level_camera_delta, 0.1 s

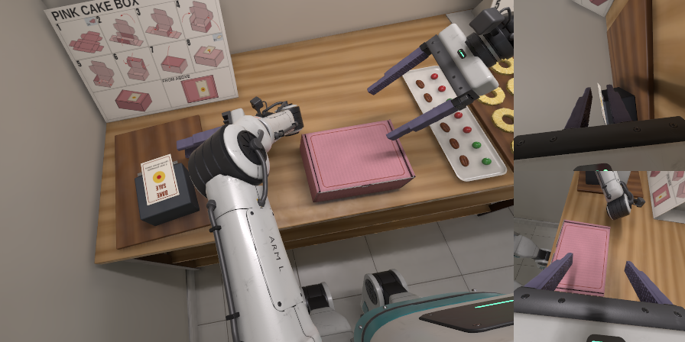R 239 461 334, -63 78 -9, -15 -1 99, 110. L -214 531 298, -97 14 -18, 14 99 2, 32. Base. Camera 627, -7 91 40, 100 8 0

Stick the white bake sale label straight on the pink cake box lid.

R500500500500500500460 L476504495500500500500 B500500500
